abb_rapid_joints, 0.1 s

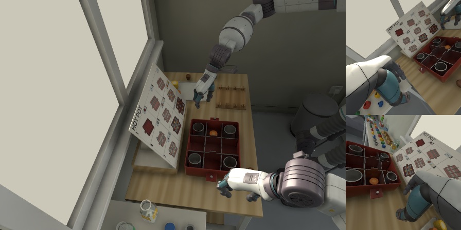R joints 88 37 -89 101 57 -44 23, 708 10 116, 3 3 -100, 66 75 4, 33, tips 21 21 154, 22 95 155, 8 54 92. L joints -2 66 23 117 69 -63 2, 549 514 214, 0 0 -100, -97 25 0, 44, tips 21 -26 153, 30 -90 155, 6 -90 154. Torso joints 507. Base. Camera 654 819 928, 18 -64 -74, -98 -18 -9
T_ROB_R: MoveAbsJ [88.2,37.5,-89.2,100.6,56.7,-44.3,23.1], vmax, fine, tool0;
T_ROB_R: g_MoveTo 32.9;
T_ROB_R: Set_thumb [21.0,21.1,153.8];
T_ROB_R: Set_index [21.7,94.7,155.0];
T_ROB_R: Set_middle [8.4,54.2,92.4];
T_ROB_L: MoveAbsJ [-2.0,66.0,22.7,117.2,68.6,-62.6,2.1], vmax, fine, tool0;
T_ROB_L: g_MoveTo 43.6;
T_ROB_L: Set_thumb [21.0,-26.2,153.2];
T_ROB_L: Set_index [30.3,-90.3,154.5];
T_ROB_L: Set_middle [5.7,-90.0,154.3];
Set_torso [506.6];
Set_base [0.0,0.0,0.0];

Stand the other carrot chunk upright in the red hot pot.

T_ROB_R: MoveAbsJ [89.4,40.5,-89.5,97.5,63.3,-41.4,15.2], vmax, fine, tool0;
T_ROB_R: g_MoveTo 33.2;
T_ROB_R: Set_thumb [20.7,21.0,153.8];
T_ROB_R: Set_index [21.4,95.0,155.0];
T_ROB_R: Set_middle [8.4,54.3,91.8];
T_ROB_L: MoveAbsJ [-2.0,66.1,22.8,117.3,68.6,-62.7,2.2], vmax, fine, tool0;
T_ROB_L: Set_thumb [21.2,-26.1,153.2];
T_ROB_L: Set_index [30.3,-90.4,154.5];
T_ROB_L: Set_middle [5.7,-90.1,154.2];
Set_base [-0.1,0.0,0.0];
